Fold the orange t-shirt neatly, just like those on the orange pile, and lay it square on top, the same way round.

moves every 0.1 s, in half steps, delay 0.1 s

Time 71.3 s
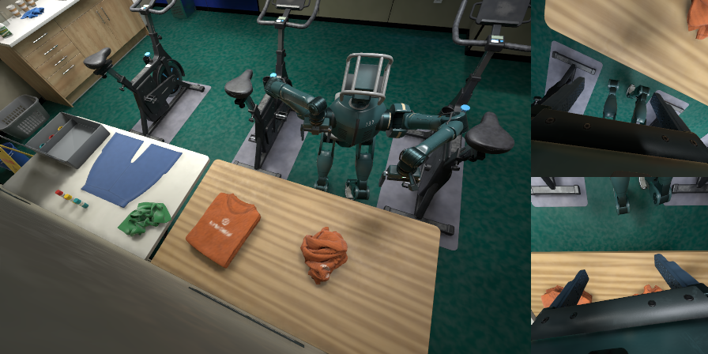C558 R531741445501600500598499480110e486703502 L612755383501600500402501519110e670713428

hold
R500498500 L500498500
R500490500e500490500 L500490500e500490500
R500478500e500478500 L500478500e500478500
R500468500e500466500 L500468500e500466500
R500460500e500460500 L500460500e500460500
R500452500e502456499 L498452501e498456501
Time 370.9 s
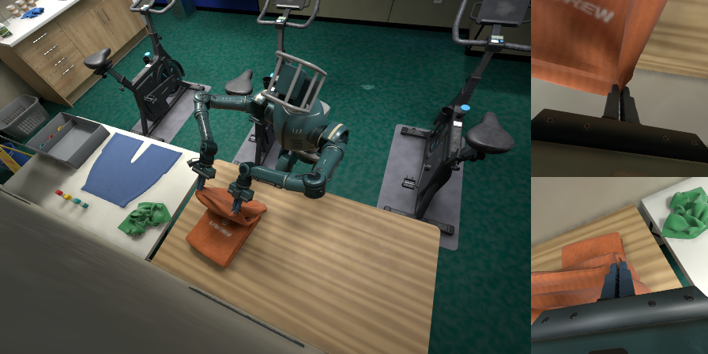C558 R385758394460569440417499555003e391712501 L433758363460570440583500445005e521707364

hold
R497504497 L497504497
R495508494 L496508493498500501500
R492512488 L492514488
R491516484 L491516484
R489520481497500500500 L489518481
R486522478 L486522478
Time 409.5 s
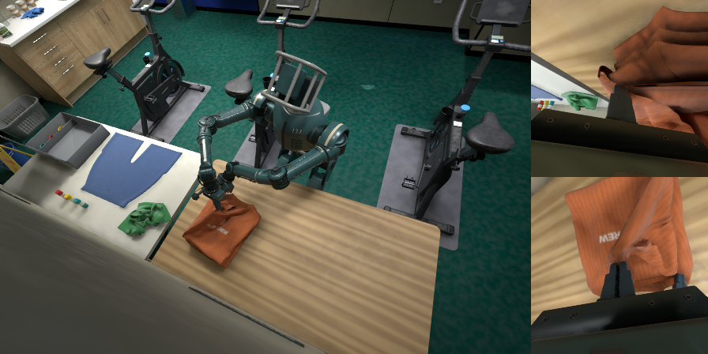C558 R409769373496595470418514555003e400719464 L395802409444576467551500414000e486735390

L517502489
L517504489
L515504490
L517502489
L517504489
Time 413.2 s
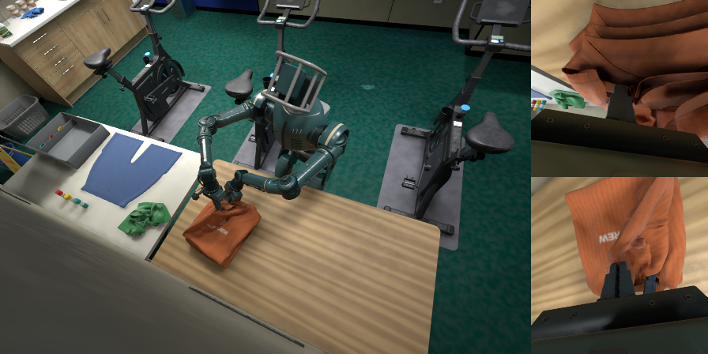C558 R409769373496595470418514555003e400719464 L408802395445577467551500414000e497732376

hold
L501496502
L503490503
L504484505
L510484505500498500500
L520490502
L529498494
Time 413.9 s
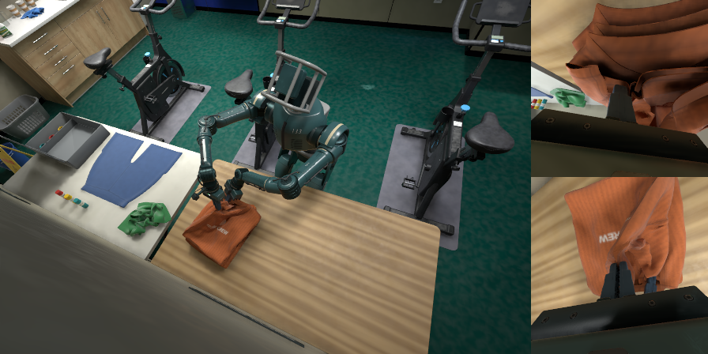C558 R409769372496595470418514555003e400719464 L409800396445577467551500414000e497730376

L536500490
L542500488
L539500490
L533500493
L525498502
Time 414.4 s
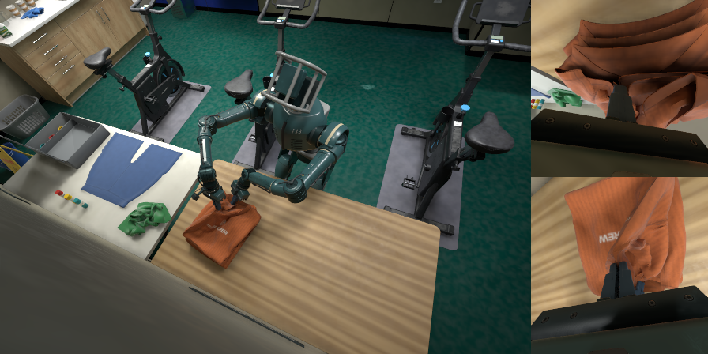C558 R409769372496595470418515555003e400719464 L418799394445577467552500414000e504729370

L518494509e503490497
Re500500503 L514488517e498484501
L517484523
L518480527
L518472527
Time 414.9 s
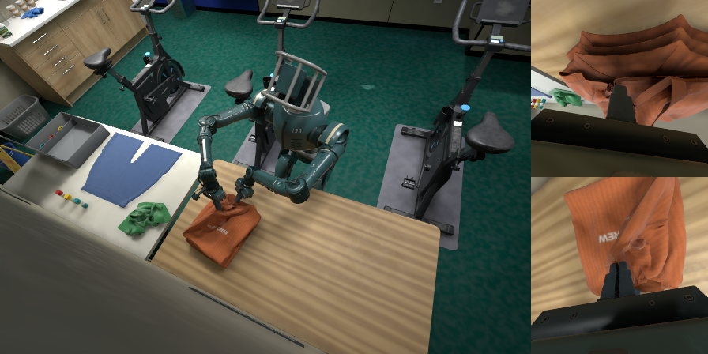C558 R409770373496595470418514555003e400720464 L424798396445577467552500414000e505726369

L519476531
L518476530500500500510
L516476528500498500507
L516478528502494499512
L516480528500492497500
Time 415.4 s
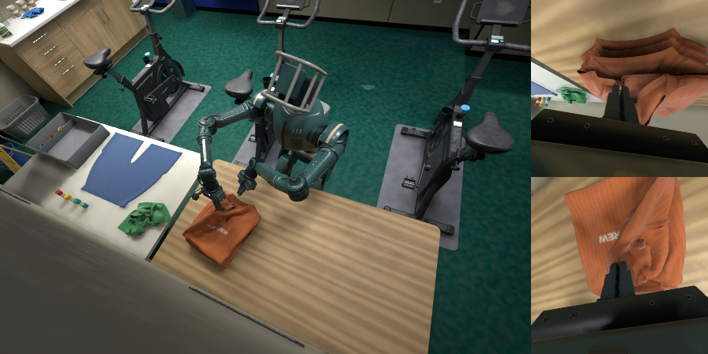C558 R409769372496595470418514555003e400719464 L429790404445576466552500415005e505723369

L516480525500488497513
L516480525502488499500e483484520
L515480524502488499507
L514482522503488497500
L511486519503488497503
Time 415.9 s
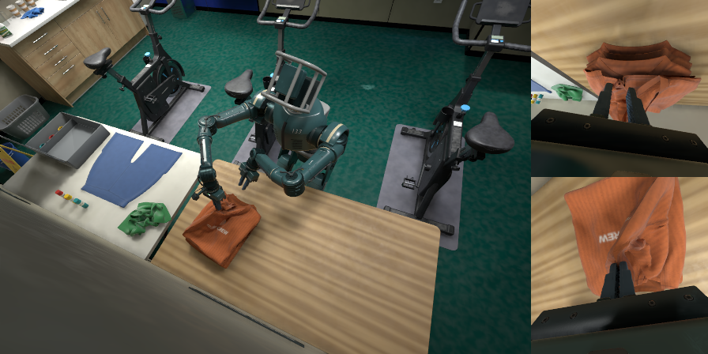C558 R409769372496595470418514555003e400720464 L433785411449578462559500420024e501719373

L510490515502492499500
L506492510499496498500
hold
L500498503500498500500
L500500500
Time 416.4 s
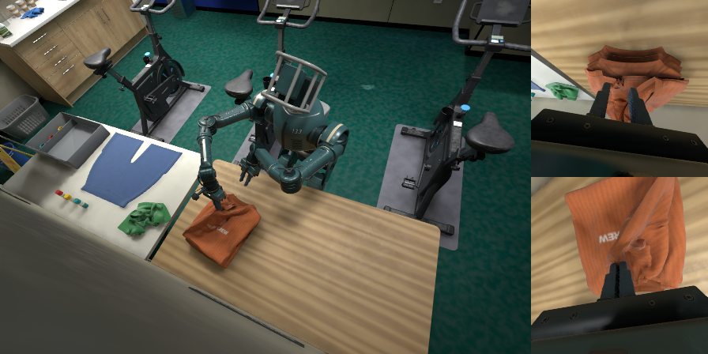C558 R409769372496595470418514555003e400720464 L435782415454579459565499424030e499718376

hold
hold
R501504502
R503508503499498498500
R502514506498498494500
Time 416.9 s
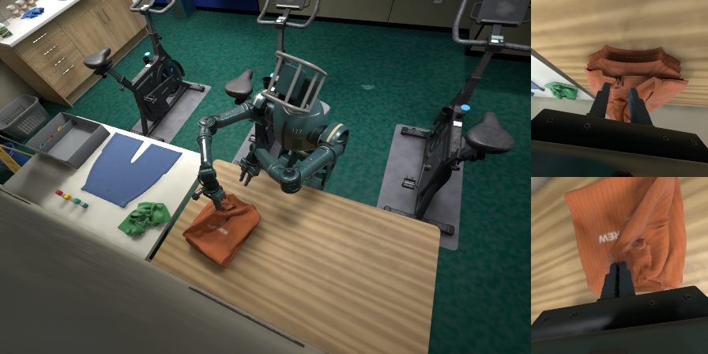C558 R410770373497595470418515555003e400720464 L435782415454579459566500425030e499718376

R504518507498500491500
R508522509498500491500
R509524511498498491500
R506522513497498490500
R506520513498498488500
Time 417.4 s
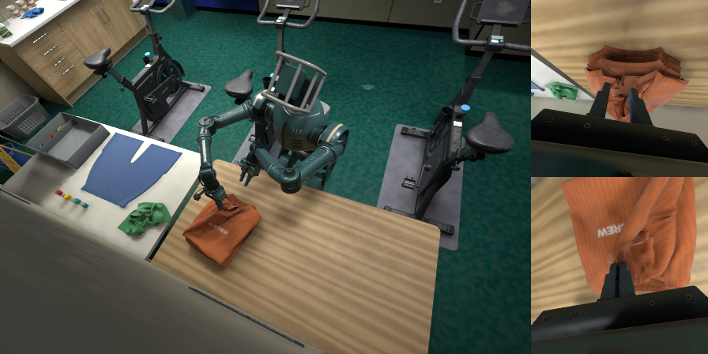C558 R411775375504594467418522553003e398724468 L435782415454579459566500425030e499718376

R502516514498498488500
R500516516497498487500
R496516520497500487500
R493516522498498488500
R490512522498498488500
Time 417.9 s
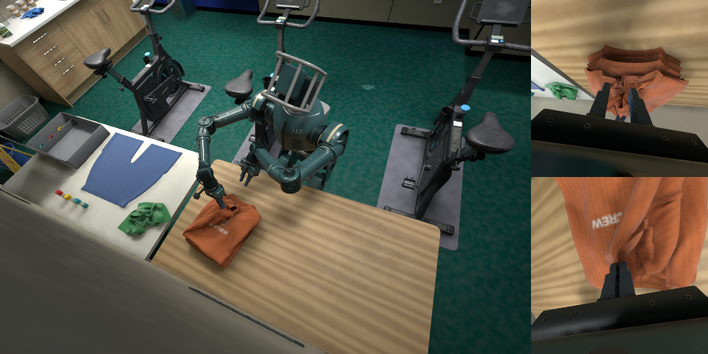C558 R411780380515592465421533552003e394729473 L435782415454579459566500425030e499718376

R490512522497498487500
R488514523497498487500e489510530
R487514524498498488500
R487512524498498488500
R488512523497498487500
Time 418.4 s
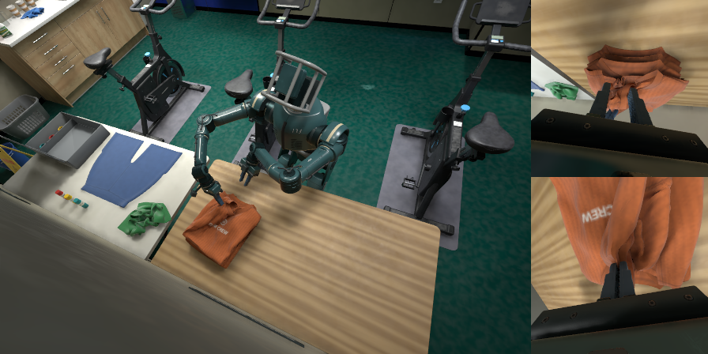C558 R408783386526589464424542549003e391732481 L435782415454579459566500425030e499718376

R488514520495500488500
R490514519495500491500
R490514519495500491500
R489512518494500490500
R490514519494500490500
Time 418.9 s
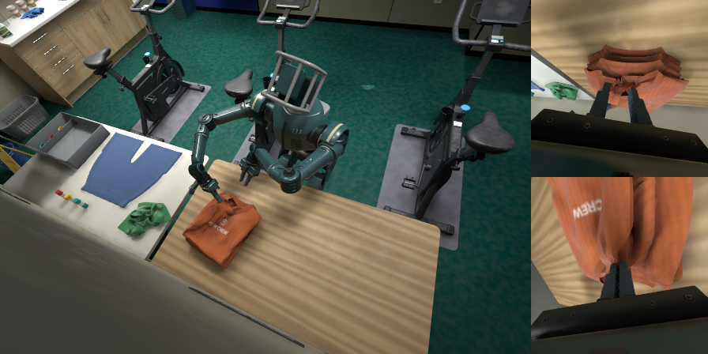C558 R405786391534585461428551547003e390737488 L435782415454579459566500425030e499718376

R488514520494500492500
R490514519494500492500
R489514518494500490500
R489516518494500490500
R489514518494500490500
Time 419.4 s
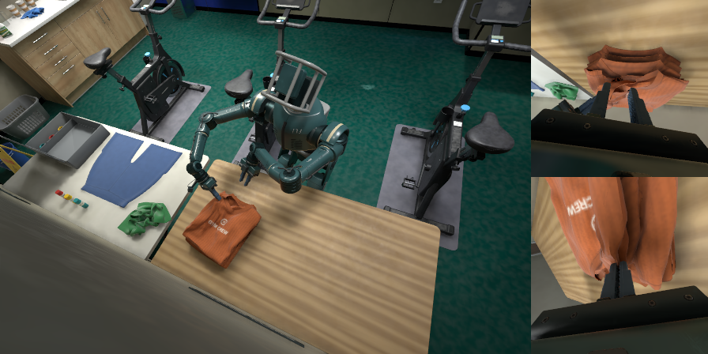C558 R402791396542579455433560544003e389742495 L435782415454579459566500425030e499718376

R487512516494500490500
R486514517494500490500
R487512516494500492500
R490510513495500494500
R493508511496500493500
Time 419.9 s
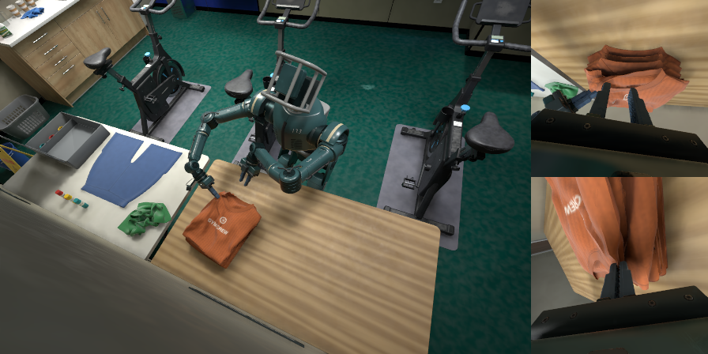C558 R399794400548572451439568540003e389746501 L435782415454579459566500425030e499718376

R495506507
R498504504
hold
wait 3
R500502500499500498500
R501506502
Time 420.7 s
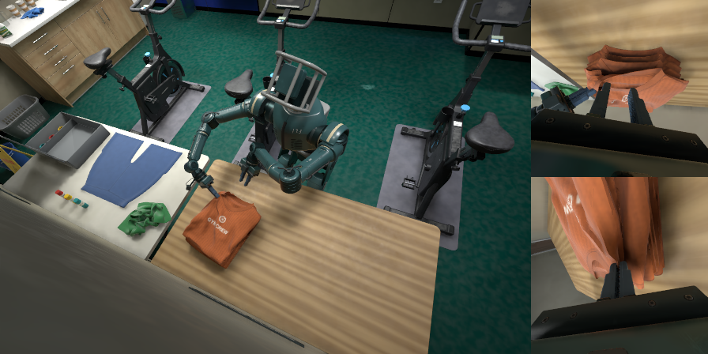C558 R398795402550570450441570539003e390748502 L435782415454579459566500425030e499718376

R501508502
R501506502500500500513
R501504502
hold
hold
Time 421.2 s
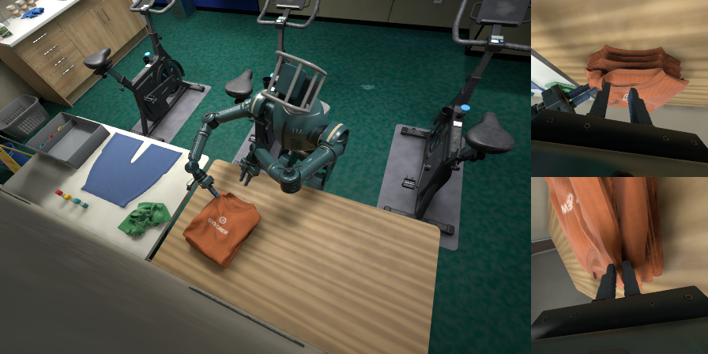C558 R398797402551570450441571539016e390748502 L435782415454579459566500425030e499718376

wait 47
R495500504
R490500506
R483500511
R479500515e499492511
R474500519e499496511
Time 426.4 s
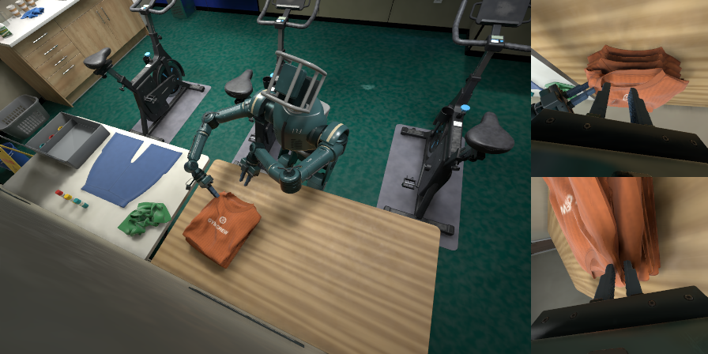C558 R396797403551570450441571539016e390748503 L435782415454579459566500425030e499718376

R470500520e503514510
R470498520e508528512
R470496523501500502505e509530513
R474492522501502507500e504514517
R474488519503504513506
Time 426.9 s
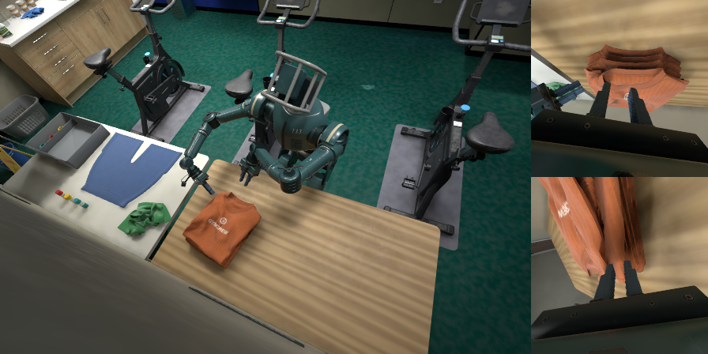C558 R389796409551570450441571539019e391752506 L435782415454579459566500425030e499718376

R477482519503506516500
R479476518503506516503
R480470520504504517500
R482466518504504517503
R484468519503506519500
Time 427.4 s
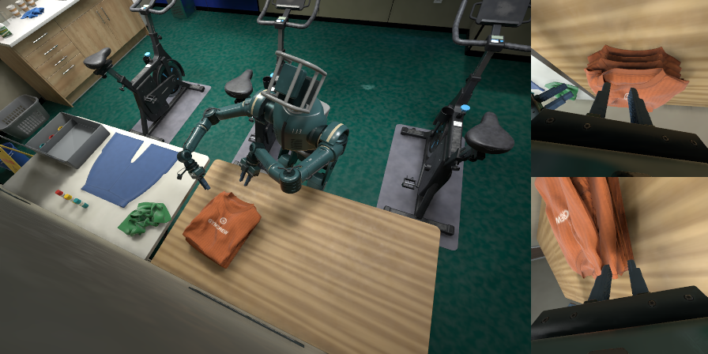C558 R383791414538578450434561543028e390748512 L435782415454579459566500425030e499718376

R487472519503506519500
R490474519501506523500
R490474519499506527503
R491474521499508530500
R493476522499508530500
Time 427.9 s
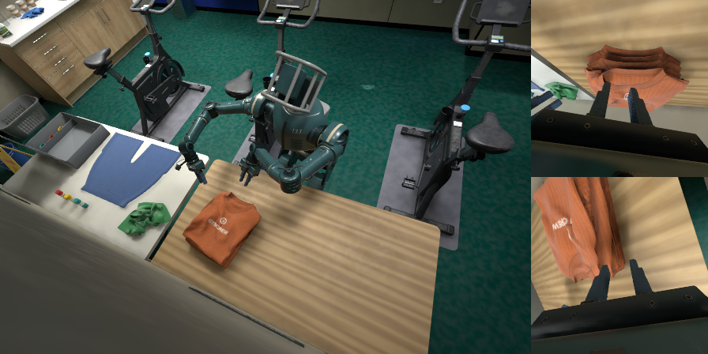C558 R379783419519584449425546548034e391743520 L435782415454579459566500425030e499718376

R495478522499506527500
R497482518500506521500
R498486513500504516500
R498490510500502513500
hold
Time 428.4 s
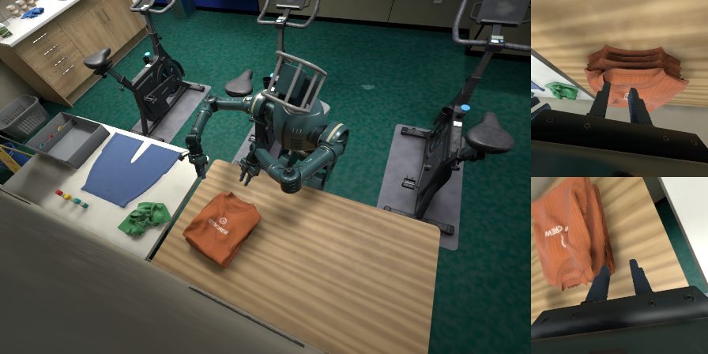C558 R378778424496585448420529552034e392739527 L435782415454579459566500425030e499718376

hold
hold
L509498495
L521496487502498499497
L534494479503494497500
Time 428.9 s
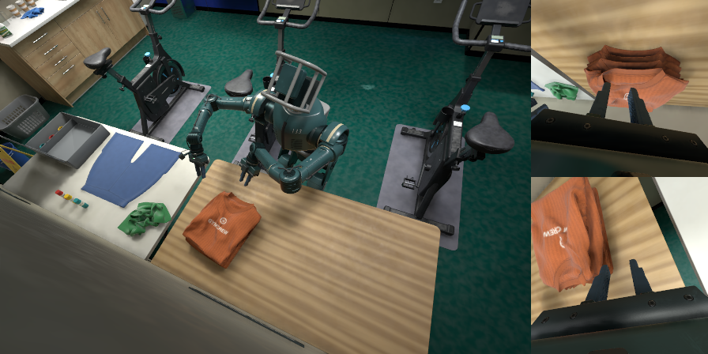C558 R378777425494585448419526553034e392739528 L436782415454579459566500425030e499718376

L543494471503492497496
L551492462503492497500
L556492455503492497497
L555494450502490496500e555490463
L551496449503490495497e558490466
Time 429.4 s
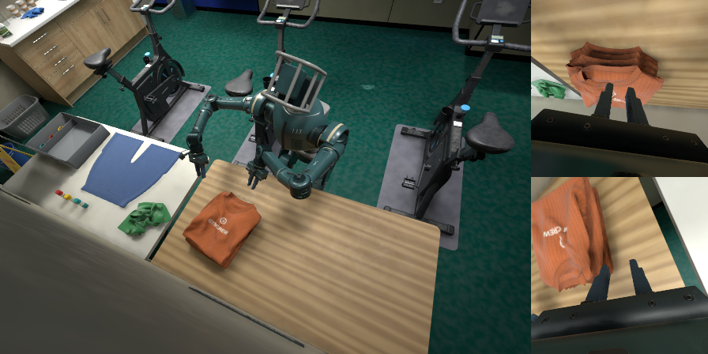C558 R378777425494585448419526553034e392739528 L448780406458581459570501429022e510716367

L547498450505490496500e561494467
L545500448505490496495e560496472
L540500445502492496500
L536500443502492496496
L532502439503492497500
